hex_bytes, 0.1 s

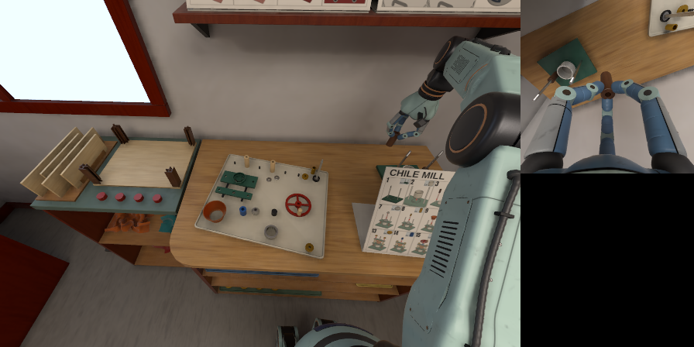R 464 451 545, -4 100 8, -57 -9 81, 15, tips 0 -14 146, 13 8 146, -15 9 146. Base. Camera 701, 0 77 63, 100 0 0

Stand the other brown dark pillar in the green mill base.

800800800800800800FFC8008008008008008008008008008007417FE
